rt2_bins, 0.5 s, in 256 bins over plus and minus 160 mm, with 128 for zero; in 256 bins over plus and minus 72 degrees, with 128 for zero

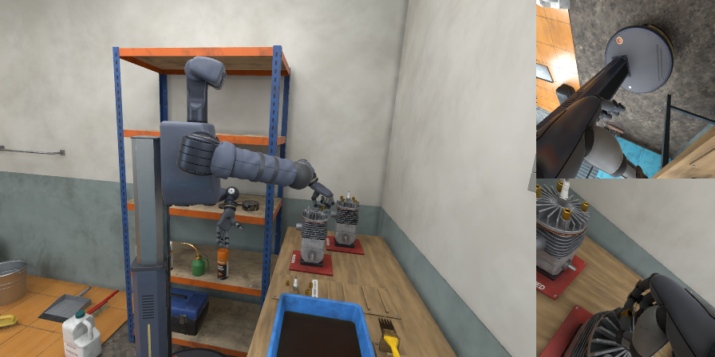R 602 115 256, 1 1 -100, 93 -37 0, 2, tips 17 35 106, 19 59 107, 7 45 63, -10 43 56, -22 42 51. L 198 150 119, 26 -88 -40, 57 -20 80, 96, tips 15 12 123, 21 -106 124, 4 -106 125, -13 -107 122, -28 -104 102. Base. Camera 116 -969 602, 20 96 -18, 98 -19 5

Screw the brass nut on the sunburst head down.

0 129 128 127 128 128 203 232 128 123 129 127 134 129 128 127 130 128 127 129 128 128 128 128 128 128 128 128 128 0 128 128 128 128 128 128 128 128 128 128 128 128 128 128 128 128 128 128
